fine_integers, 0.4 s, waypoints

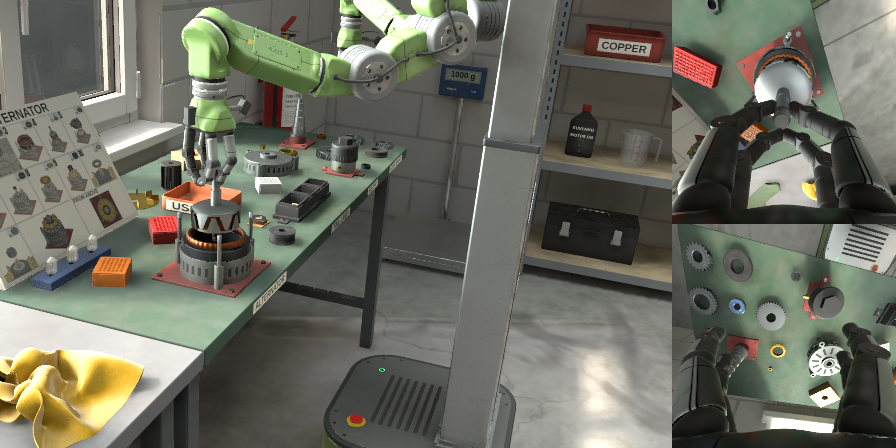R 400 -414 243, 0 0 -100, -23 97 0, 126, tips 18 -74 147, 18 74 147, -18 74 147, -18 -74 147. L 387 466 195, 0 0 -100, -89 46 0, 9, tips 18 10 145, 18 -15 147, -18 -5 145, -18 4 145. Base. Camera -200 1629 614, 26 -90 -36, -95 -31 8
39993,-41423,24309,-3579,31197,-18,12610,1842,-7384,14667,1842,7366,14673,-1842,7366,14673,-1842,-7365,14673,38701,46626,19509,16331,-26791,35,883,1804,1030,14542,1842,-1453,14672,-1842,-531,14507,-1842,381,14507,0,0,0

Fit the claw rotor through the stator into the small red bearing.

39932,-41516,24301,-3577,31187,-14,12610,1842,-7381,14669,1842,7362,14674,-1842,7362,14674,-1842,-7362,14675,38560,46502,16965,16306,-26739,72,0,1819,-1761,12767,1842,2699,11820,-1842,3276,11498,-1842,-3432,11499,5,-12,1
